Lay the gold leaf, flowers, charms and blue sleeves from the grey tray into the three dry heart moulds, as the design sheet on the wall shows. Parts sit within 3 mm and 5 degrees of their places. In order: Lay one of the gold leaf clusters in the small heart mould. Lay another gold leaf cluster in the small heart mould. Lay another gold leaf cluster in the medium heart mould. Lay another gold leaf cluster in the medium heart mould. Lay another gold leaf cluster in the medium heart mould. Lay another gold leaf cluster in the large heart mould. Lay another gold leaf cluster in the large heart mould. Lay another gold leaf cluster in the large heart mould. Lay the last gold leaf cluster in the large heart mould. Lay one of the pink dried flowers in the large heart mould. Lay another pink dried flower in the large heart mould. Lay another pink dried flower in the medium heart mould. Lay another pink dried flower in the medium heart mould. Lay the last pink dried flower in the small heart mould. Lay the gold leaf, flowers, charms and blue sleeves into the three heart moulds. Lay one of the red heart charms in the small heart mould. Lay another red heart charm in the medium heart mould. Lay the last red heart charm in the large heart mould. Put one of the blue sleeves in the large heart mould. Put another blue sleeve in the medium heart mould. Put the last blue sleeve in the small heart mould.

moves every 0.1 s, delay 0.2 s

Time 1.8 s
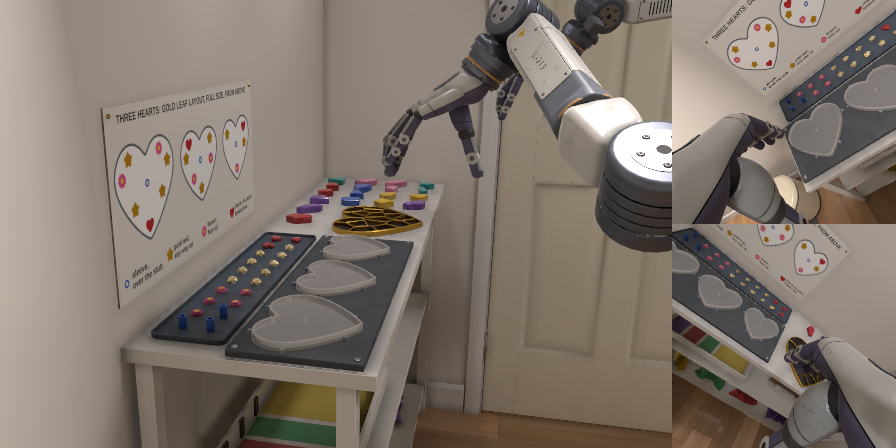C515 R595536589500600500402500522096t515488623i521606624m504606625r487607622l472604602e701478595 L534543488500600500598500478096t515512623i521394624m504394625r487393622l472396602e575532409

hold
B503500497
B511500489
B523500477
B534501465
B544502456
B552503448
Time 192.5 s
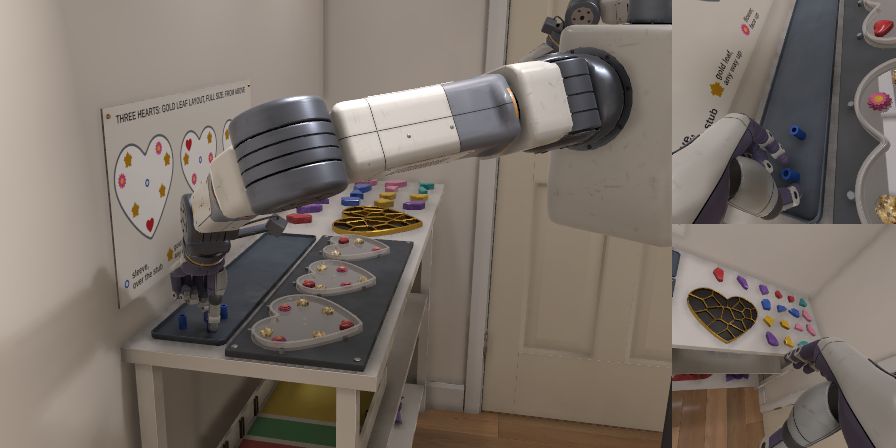C515 R605536636500600500430500571096t515488623i521606624m504606625r487607622l472604602e696477584 L450607500500600500538500408013t515473625i515433626m506457574r490459566l478461559e489525410

Lt500495500i501507500
Lt500495500i500506500
Lt500497500i500505500
Lt501495498i501506498m500500499
Lm500500497r500500498l501500498
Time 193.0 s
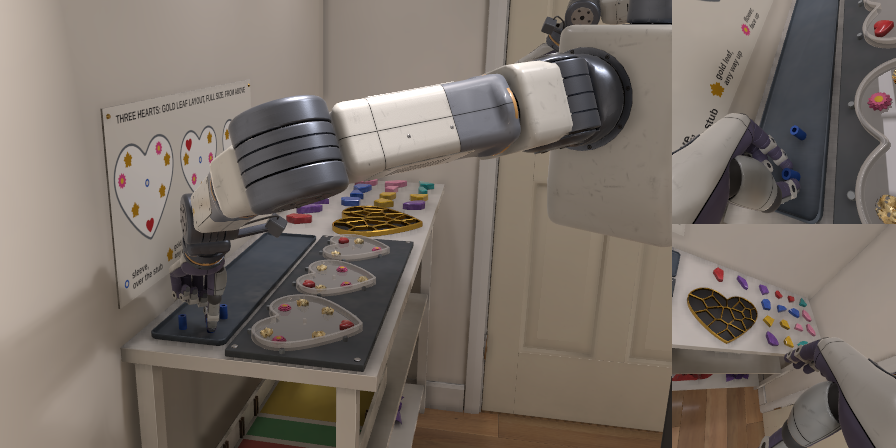C515 R605536636500600500430500571096t515488623i521606624m504606625r487607622l472604602e696477584 L450607500500600500538500408003t515467625i516441626m506457574r490459566l478461559e489525409

L500500500r500500497
L500497500t500496499m500500497l501500497
L500492500m500500497r500500497
L501486500
L503481501
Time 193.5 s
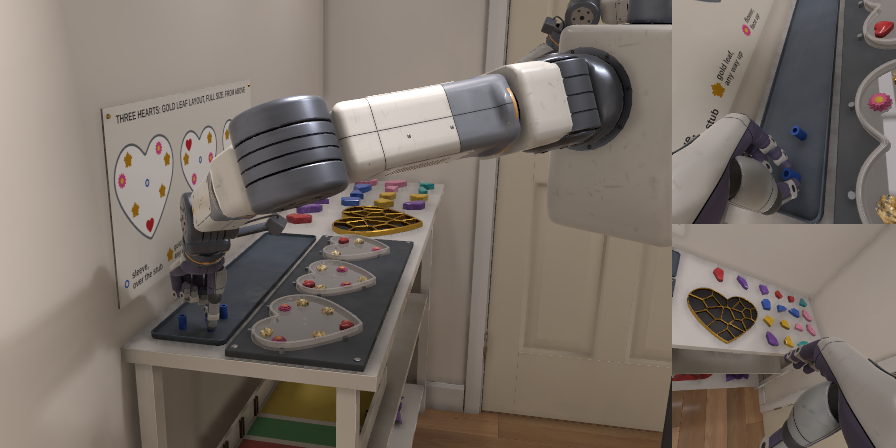C515 R605536636500600500430500571096t515488623i521606624m504606625r487607622l472604602e696477584 L450606500500600500538500408002t515467624i516443626m506456571r490459563l479461556e489525409

L514479501
L526480501
L538487502
L546494502
L550500502t500495499m500500499r500499499l500499499
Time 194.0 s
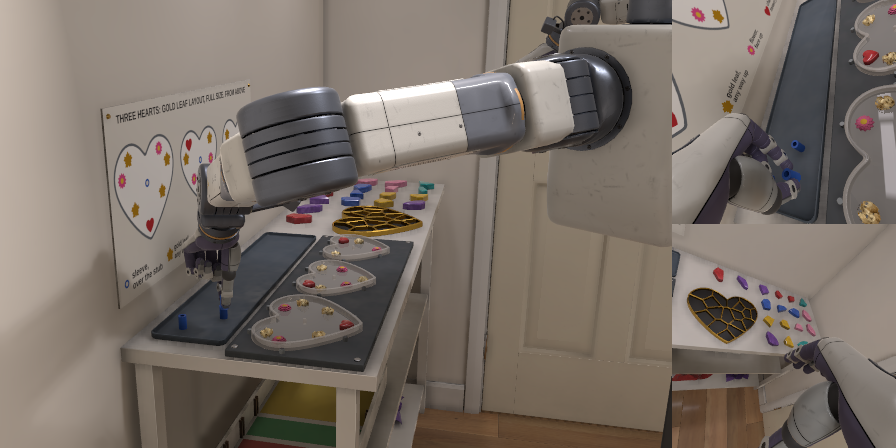C515 R604536636500600500430500571096t515488623i521606624m504606625r487607622l472604602e696477584 L455597501499600500538500408002t515467625i516443626m506456569r490460561l479461556e491522405

L547503502
L543507502
L534509502
L525510501
L516509501
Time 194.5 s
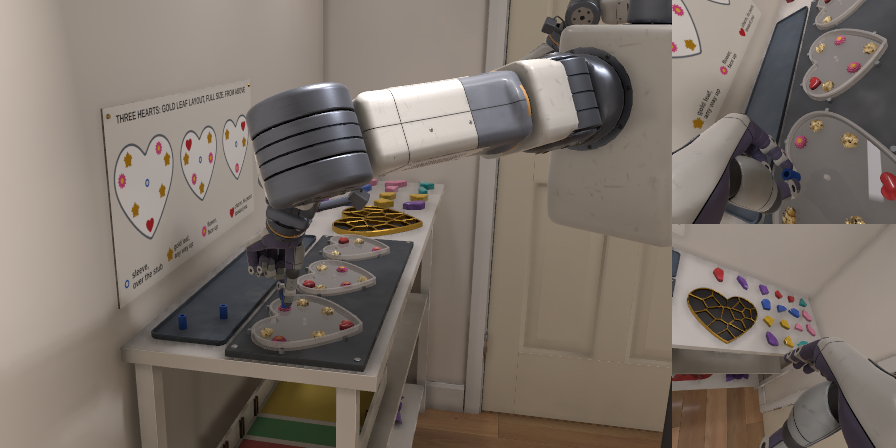C515 R605536636500600500430500571096t515488623i521606624m504606625r487607622l472604602e696477584 L481597502499600500538500408002t515467625i516443626m507456568r490459561l479460555e494522401

hold
L502502500
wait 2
L500501500
L500502500501500499500
L500503500
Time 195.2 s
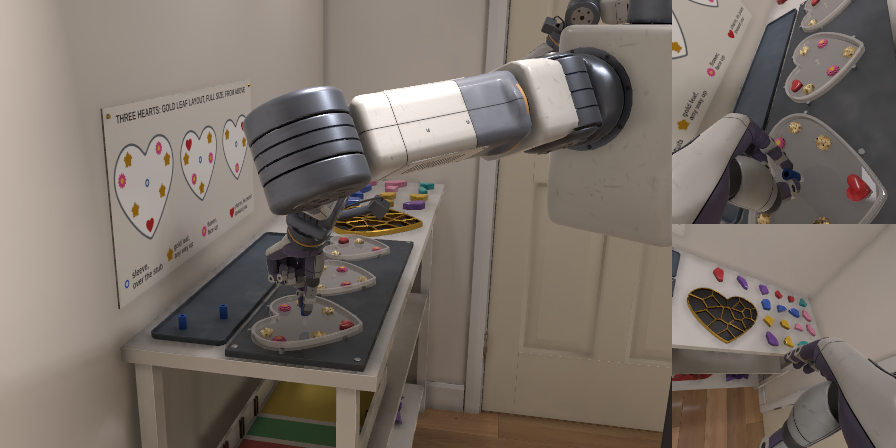C515 R605536636500600500430500571096t515488623i521606624m504606625r487607622l472604602e696477584 L487600502500600500538500408002t515467625i516443626m507456568r490459561l479460555e494523402

L500503500500500500500
L500504501
L500504500
L500505500
L500505500
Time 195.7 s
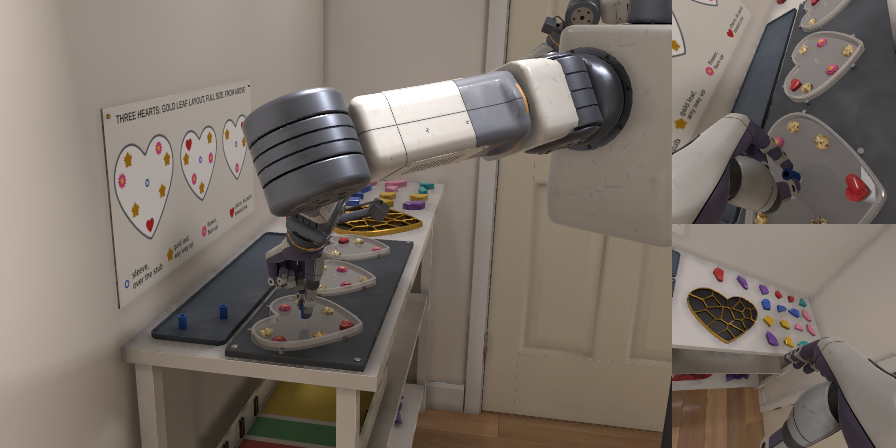C515 R605536636500600500430500571096t515488623i521606624m504606625r487607622l472604602e696477584 L487602502500600500538500408002t515467625i516443626m507456568r490459561l479460555e493523402

L500505500
L500504500
L500502500
hold
hold
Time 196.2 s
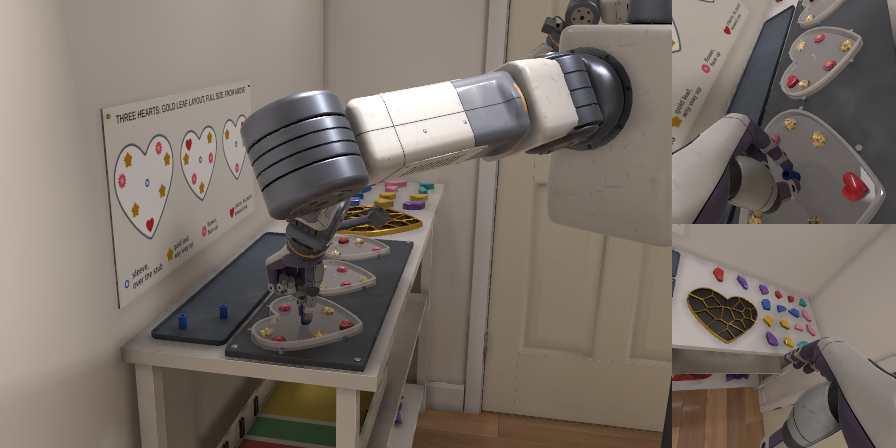C515 R605536636500600500430500571096t515488623i521606624m504606625r487607622l472604602e696477584 L487604502500600500538500408002t515467625i516443626m507456568r490459561l479460555e493524403

Lt500498499i500502499
Lt499500500i500501500
Lt500502500i500498500
Lt500504500i500496500
Lt500507500i499491500m500500502r500500501l500500501
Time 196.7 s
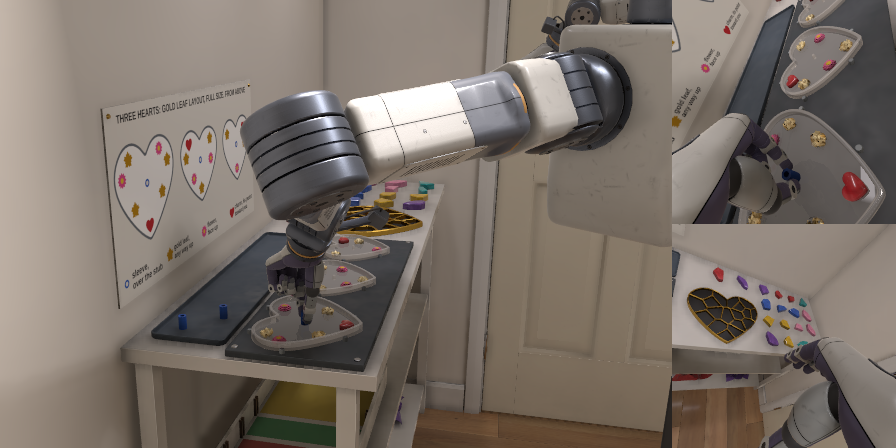C515 R605536636500600500430500571096t515488623i521606624m504606625r487607622l472604602e696477584 L487604502500600500538500408004t515468625i516442626m507456568r490459561l479460555e493524403

Lt500505500i499493500r500501503l500501502
Lt500501500m500500502r500502503l500501504
Lm500500502r500501503
L500498500m500500502r500500502
L500494500m500500502l500500501
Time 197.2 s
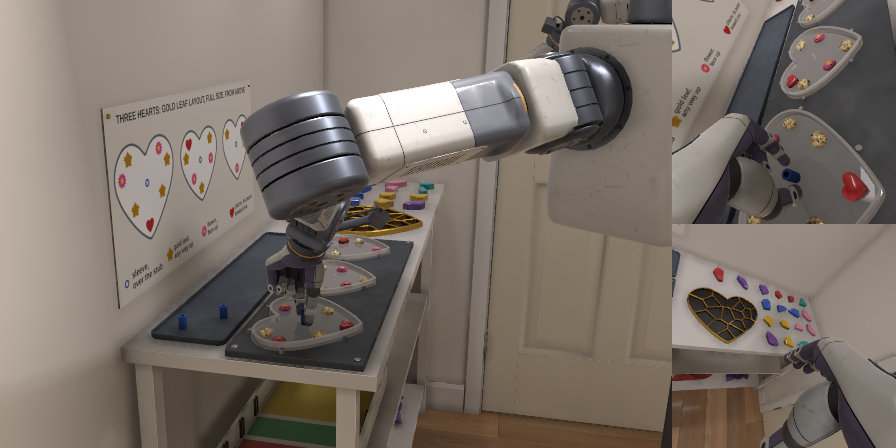C515 R605536636500600500430500571096t515488623i521606624m504606625r487607622l472604602e696477584 L487604502500600500538500408013t515473625i515434626m507456570r490460563l478461558e493524403

L499488500t500501500m500500502r500500502
L496484500500498500500
L489485500500494500500m500500502
L478490500500489500500
L468495500500485500500
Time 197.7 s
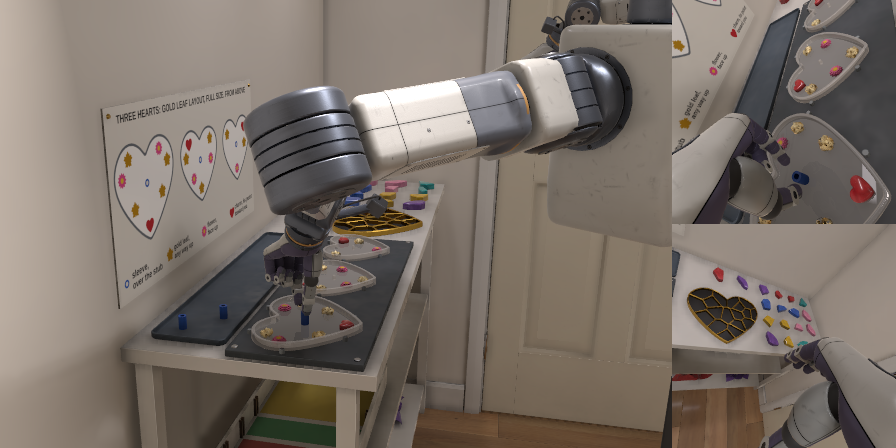C515 R605536636500600500430500571096t515488623i521606624m504606625r487607622l472604602e696477584 L486599502500600500540500408013t515473625i515434626m507456573r490460566l478461559e494523402

L462498501500483500500
L460500501500482500500
L458500501500482500500
L458500500500482501500e492502512
L458500500500482501500e491501515
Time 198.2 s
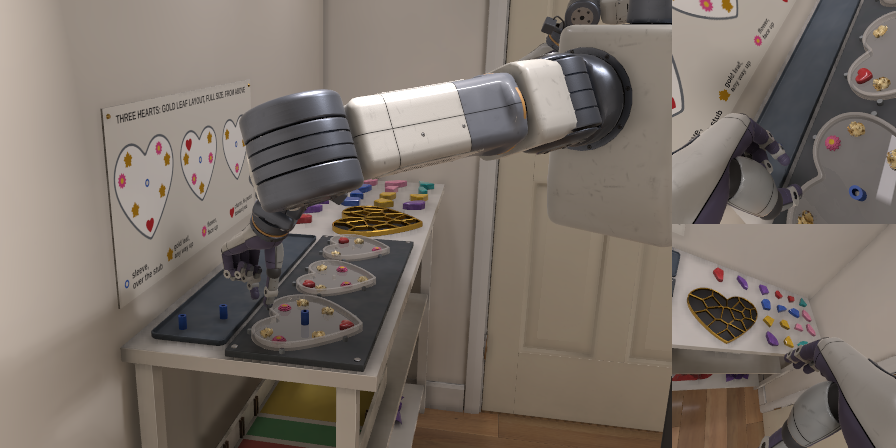C515 R605536636500600500430500571096t515488623i521606624m504606625r487607622l472604602e696477584 L468597502501600500565500424013t515473625i515434626m507457574r490460566l478461559e492523404

L459500500500482501500
L462502500500482500500
L466503501500482500500
L472505500500482500500
L479505500500483501500
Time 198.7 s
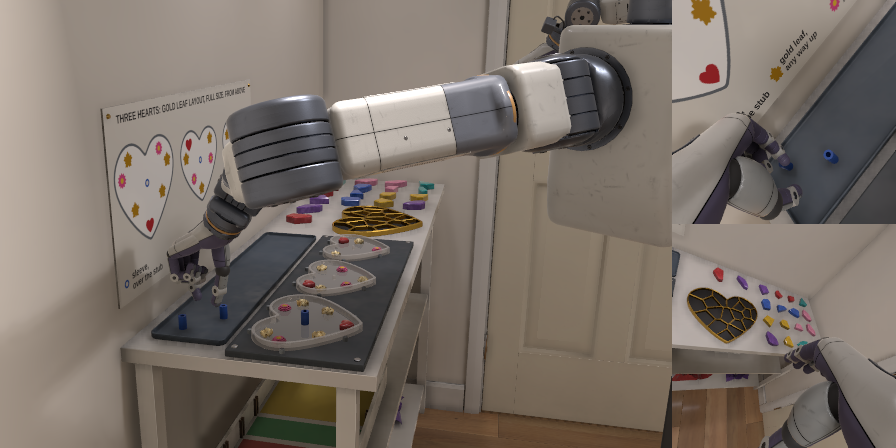C515 R605536636500600500430500571096t515488623i521606624m504606625r487607622l472604602e696477584 L446598502500600501586500449013t515473625i515434626m507457574r490460566l478461559e488525411

L486504500499487501500
L491503500499492501500
hold
hold
hold
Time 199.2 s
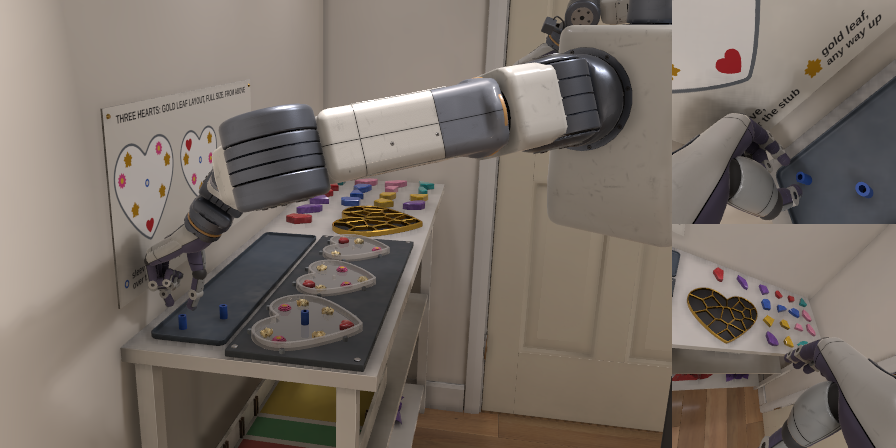C515 R605536636500600500430500571096t515488623i521606624m504606625r487607622l472604602e696477584 L438600502500600500595500470013t515473625i515434626m507457574r490460566l478461559e485527418

hold
L501507501500496500500
L501514503500492499500
L501516502500493499500
L500513501
L500509500
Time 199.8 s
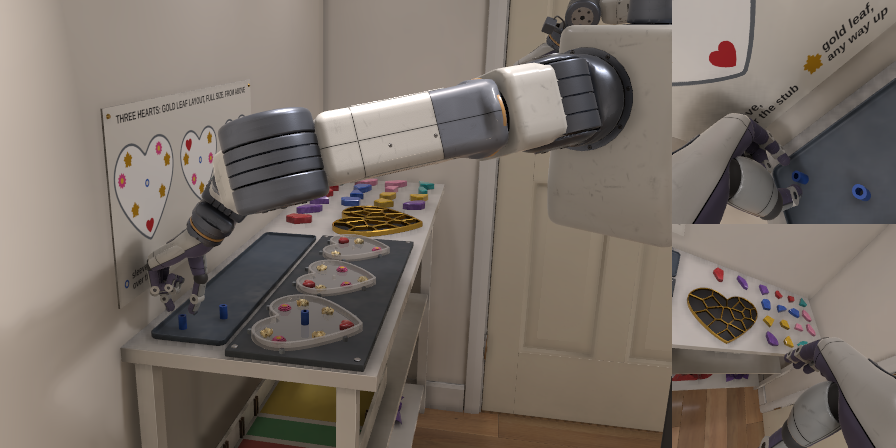C515 R605536636500600500430500571096t515488623i521606624m504606625r487607622l472604602e696477584 L438603503500600500597500475013t515473625i515434626m507457574r490460566l478461559e484529420

L500505500
L500502500
L500501500
Lt500494500i500507500
hold
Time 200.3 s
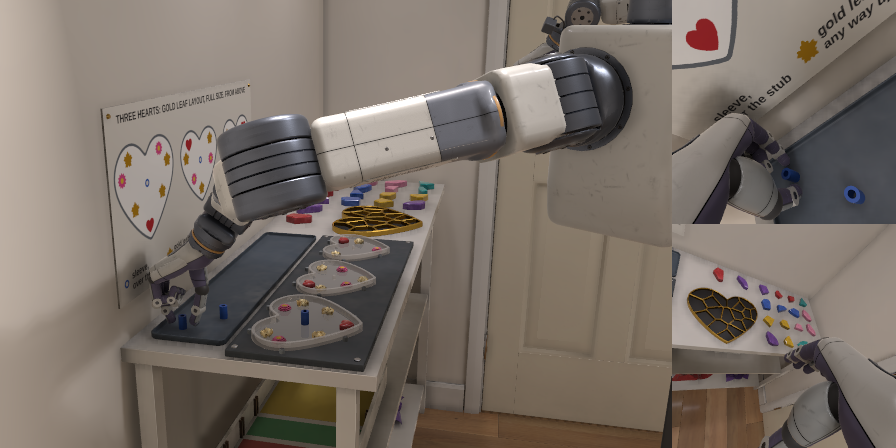C515 R605536636500600500430500571096t515488623i521606624m504606625r487607622l472604602e696477584 L438607503500600500598500478013t515473625i515434626m507457574r490460566l478461559e484531421

Lt500494500i501507500
Lt500494500i501507500
Lt500495500i501507500
Lt500498499i500504499
Lt501495498i501506497m500500498r500499498l501500499
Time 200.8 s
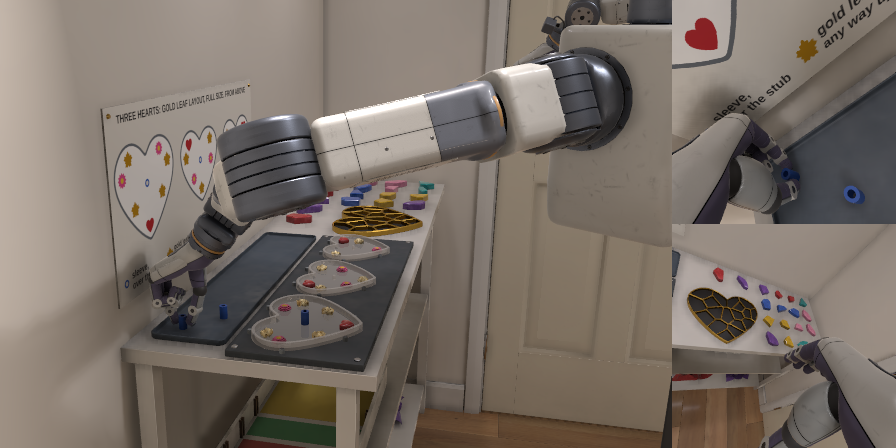C515 R605536636500600500430500571096t515488623i521606624m504606625r487607622l472604602e696477584 L438607503500600500598500478003t515467625i516441626m507456574r490460566l478461559e484531421

Lm500500497r500500497l501500498
L500500500m500500497l501500497
L500496500m500500497r500500497
L500491500
L501484501m500500497l500499499
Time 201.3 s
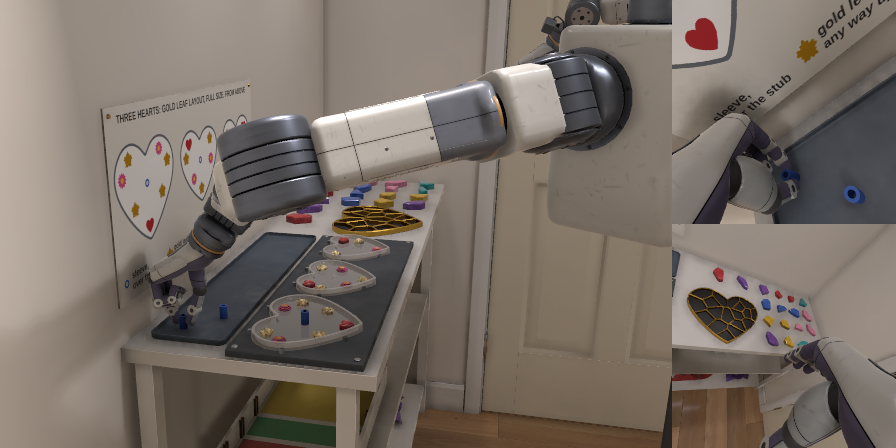C515 R605536636500600500430500571096t515488623i521606624m504606625r487607622l472604602e696477584 L438607503500600500598500478002t515467625i516443626m507456572r490460564l479461557e484531421

L504478503r499499498l500499499
L514478512e498493502
L526482521e495495511
L536489529
L540496533
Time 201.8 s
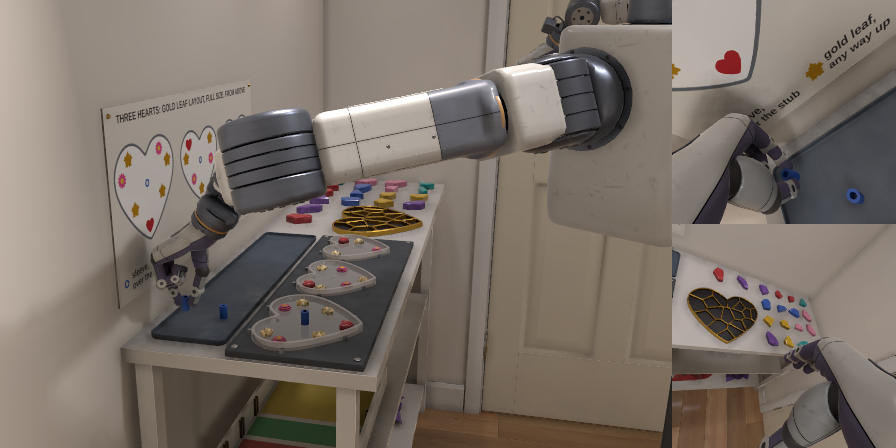C515 R605536635500600500430500571096t515488623i521606624m504606625r487607622l472604602e696478584 L441598505500600500598500478002t515466625i516443626m507456568r490459561l479460555e484528421

L542500535
L543501535
L543501535e493507538
L542500535
L542499534
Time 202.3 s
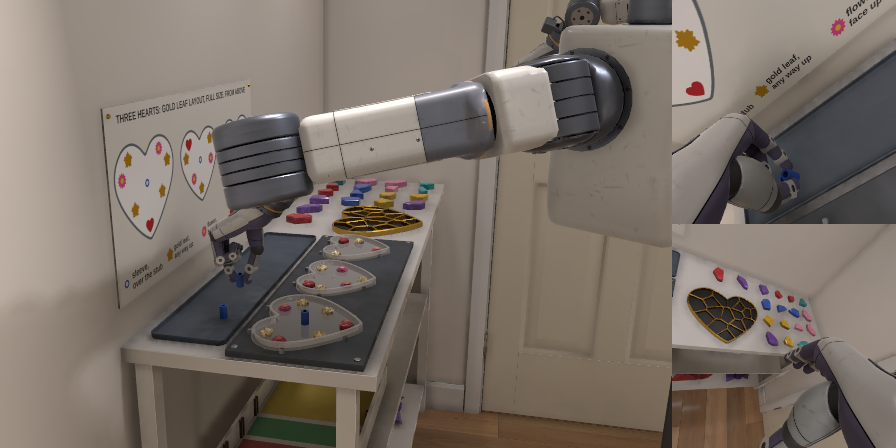C515 R605536636500600500430500571096t515488623i521606624m504606625r487607622l472604602e696477584 L461596522500600500598500478002t515466625i516443626m507456568r490459561l479460555e480531434

L543500534
L542501534
L541503533e506510547
L537506530e508509543
L531509525e509509537
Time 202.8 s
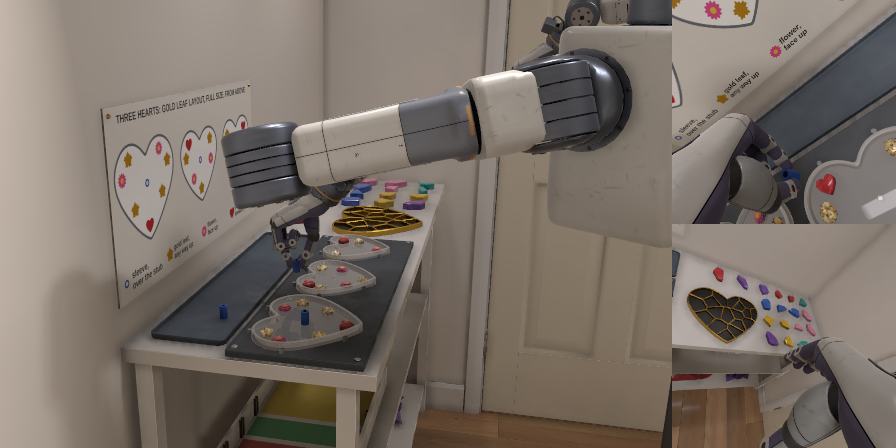C515 R605536636500600500430500571096t515488623i521606624m504606625r487607622l472604602e696478584 L484596540500600500598500478002t515466625i516443626m507456568r490459561l479460555e479537457

L521510517
L513509511
L506505505
L502502501
hold
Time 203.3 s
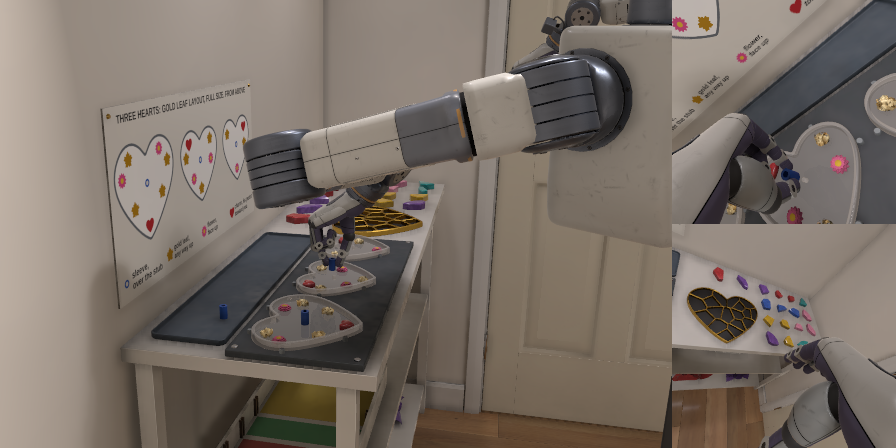C515 R605536636500600500430500571096t515488623i521606624m504606625r487607622l472604602e696478584 L498600552500600500598500478002t515466625i516443626m507456568r490459561l479460555e483541473

hold
L500501501
L500502501
L500503501
L500503500
L501504500
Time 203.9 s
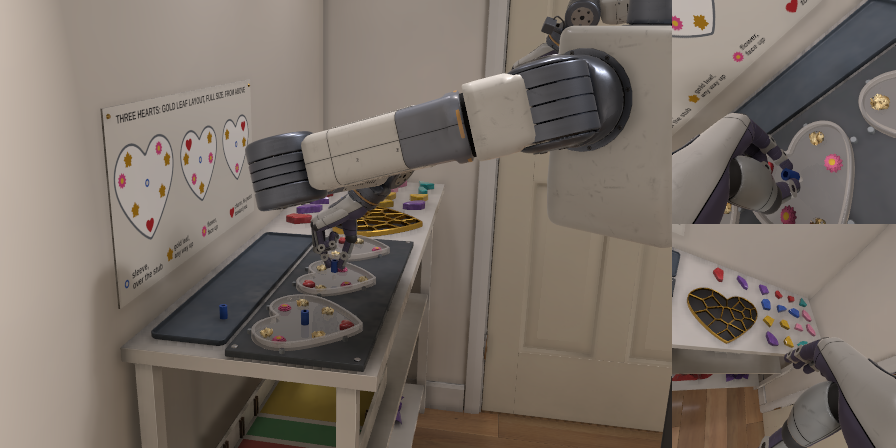C515 R605536636500600500430500571096t515488623i521606624m504606625r487607622l472604602e696478584 L498601553500600500598500478002t515466625i516443626m507456568r490459561l479460555e483542474

L500504500
L500505500
L500505500
L500505500
L500504500
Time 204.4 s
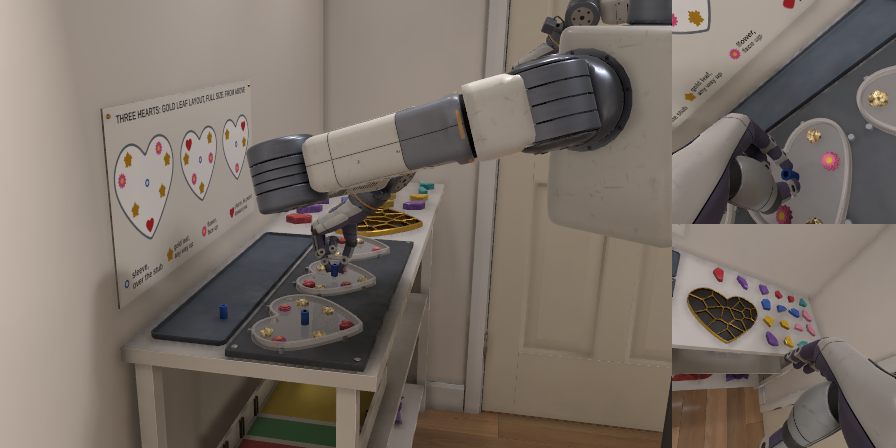C515 R605536636500600500430500571096t515488623i521606624m504606625r487607622l472604602e696478584 L498603553501600500598499478002t515466625i516443626m507456568r490459561l479460555e483543474

hold
hold
hold
Lt500497499i500502499
Lt500501500i500501500
Lt500502500i500498500
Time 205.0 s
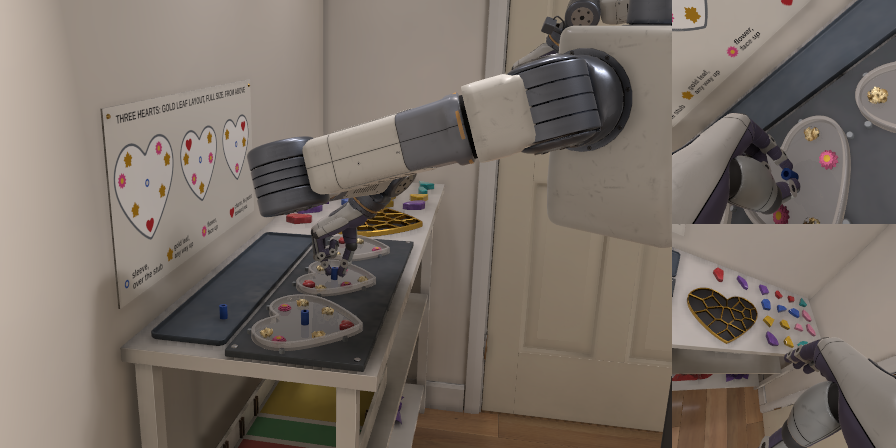C515 R605536636500600500430500571096t515488623i521606624m504606625r487607622l472604602e696478584 L498604553500600500598500478002t515466625i516443626m507456568r490459561l479460555e484544474

Lt500504500i500496500
Lt500506500i499492500m500500502r500500501l500500501
Lt500504500i499493500r500500502l500500502
Lt500502500i499496500
Lm499500502r500500502l500500502
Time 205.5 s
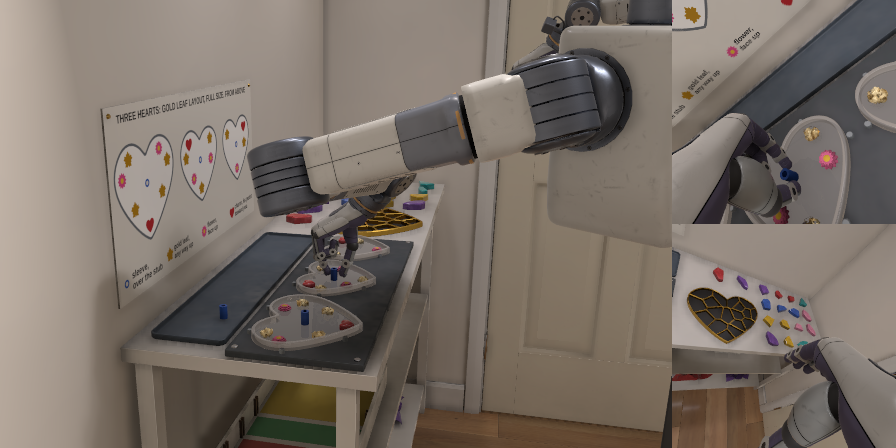C515 R605536636500600500430500571096t515488623i521606624m504606625r487607622l472604602e696478584 L498604553500600500598500478008t515470625i516438626m507456569r490459561l479460555e484544474

L500498500m499500502r500500502
L500494500m500500502r500500502
L498488499i500499500m500500502r500500502l500500501
L495483496500501501500m500500502
L488484490500506500500
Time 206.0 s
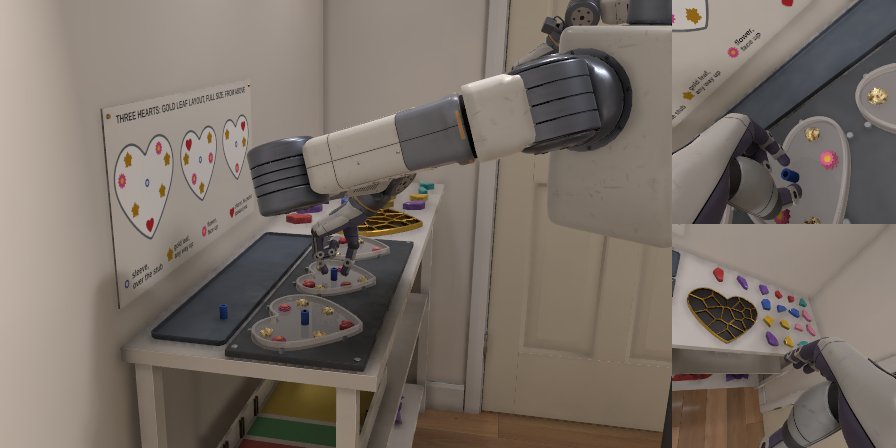C515 R605536636500600500430500571096t515488623i521606624m504606625r487607622l472604602e696478584 L498603553501600500598500478012t515472625i515434626m506456572r490459564l478460558e484544474

L479490482500513500500m500500501l501501501e489484466
L470496475500517500500e488482451
L465499471500519500500e491483442
L463500468500520500500e496484440
L463499468501520500500
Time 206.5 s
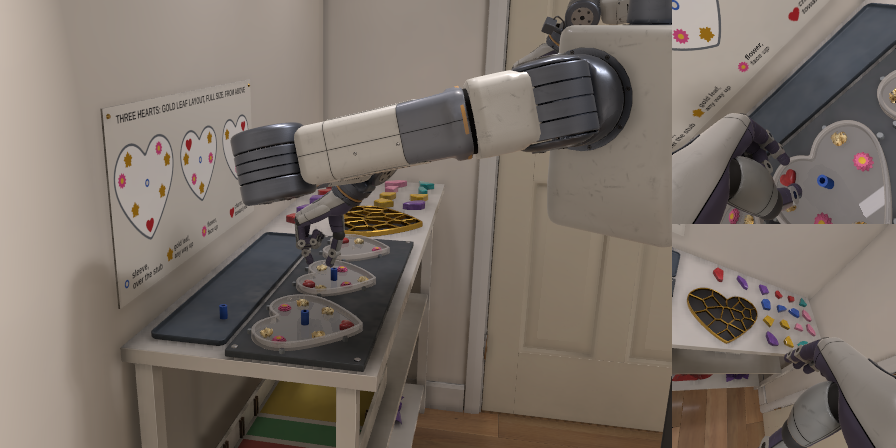C515 R605536636500600500430500571096t515488623i521606624m504606625r487607622l472604602e697478584 L490597546500600500593500463013t515472625i515433626m506457574r490459566l479460559e479537461

L463500469501519499500
L462500469500519499500
L463500469500520500500
L464501469500520500500
L466503471500520500500
